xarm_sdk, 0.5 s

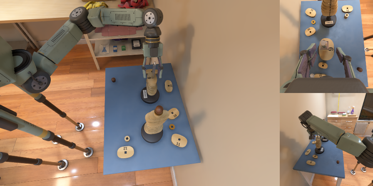R 731 -213 982, -20 -44 -88, -91 41 0, 61. Base. Camera 465 -552 1518, 26 44 -86, 87 -49 1
arm.set_servo_cartesian([731.1, -213.4, 981.7, -179.9, -28.7, -114.4])
arm.set_gripper_position(433)
base.move(0.0, 0.0, 0.0)

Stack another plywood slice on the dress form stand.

arm.set_servo_cartesian([714.5, -147.7, 1011.7, -180.2, -26.0, -111.1])
arm.set_gripper_position(667)
base.move(-0.1, 0.2, 0.0)
